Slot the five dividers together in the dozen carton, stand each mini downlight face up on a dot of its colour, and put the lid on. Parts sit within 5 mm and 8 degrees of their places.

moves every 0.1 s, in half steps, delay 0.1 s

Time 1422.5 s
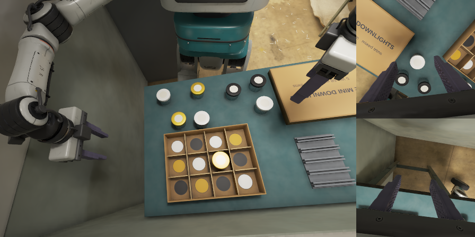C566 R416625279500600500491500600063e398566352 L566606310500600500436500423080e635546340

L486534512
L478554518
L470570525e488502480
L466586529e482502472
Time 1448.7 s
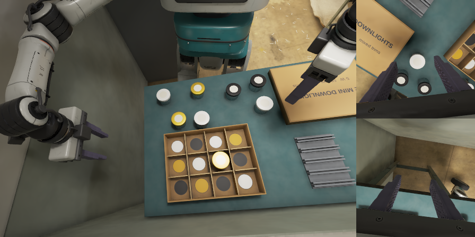C566 R416625279500600500491500600063e398566352 L564611312500600500436500423080e635547339

L466584529
L466592529
L472586524
L478574518
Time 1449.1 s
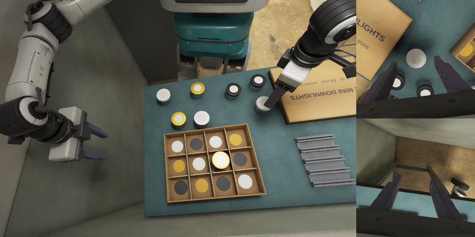C566 R416625279500600500491500600063e398566352 L557629318500600500436500423080e630548333

L486556510e482510476
L494540504
L498520502
hold
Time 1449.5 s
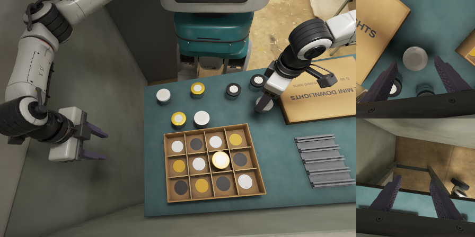C566 R416625279500600500491500600063e398566351 L555641320500600500436500423080e626550327

hold
hold
hold
L506484494
L512466490
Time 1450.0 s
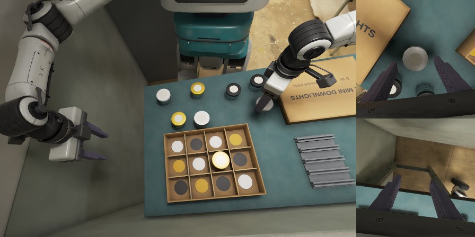C566 R416625279500600500491500600063e398566352 L555641320500600500436500423080e626551327

L518446486
L524430482
L528414476
L532406473e519482536
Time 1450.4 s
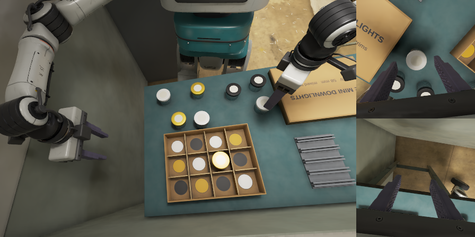C566 R416625279500600500491500600063e398566352 L559627316499600500436500423080e631549333

L530412475
L526426480
L520446484
L512464490
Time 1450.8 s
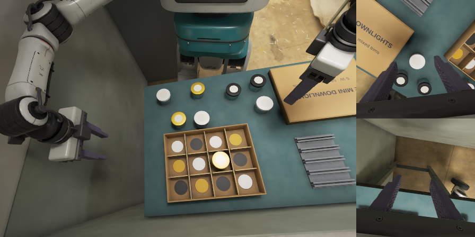C566 R416625279500600500491500600063e398566352 L565609311499600500436499423080e635547340

L506482494
hold
hold
hold
hold
